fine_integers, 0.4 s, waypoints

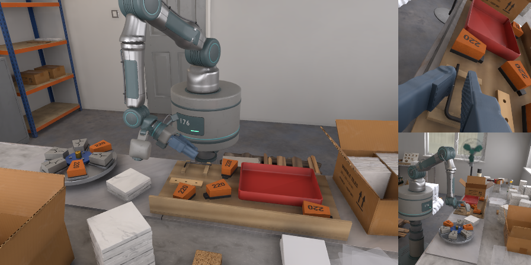R 412 168 863, -16 86 -49, 93 30 21, 13. Base. Camera 1157 610 1353, -79 -44 -42, -49 87 -1
41199,16758,86325,-12088,-18820,-9531,1340,0,0,0

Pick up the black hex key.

40555,18254,82772,-12108,-18899,-9523,1340,14,3,1
